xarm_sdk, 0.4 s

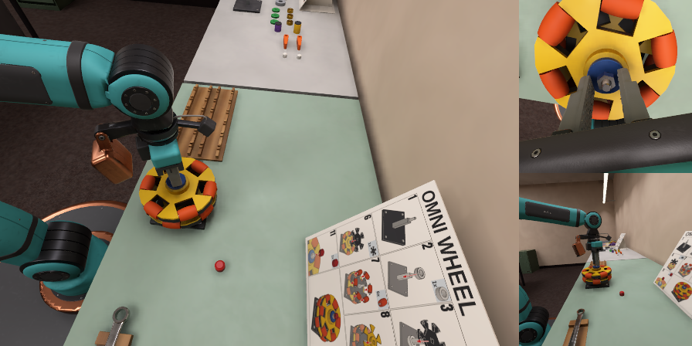R 425 74 123, 0 0 -100, 37 -93 0, 27. Camera 590 -260 581, 3 60 -80, 100 2 5
arm.set_servo_cartesian([424.6, 73.5, 122.5, 179.8, 0.2, 21.7])
arm.set_gripper_position(207)

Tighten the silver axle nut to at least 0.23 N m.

arm.set_servo_cartesian([424.8, 73.0, 122.5, 179.8, 0.2, 44.1])
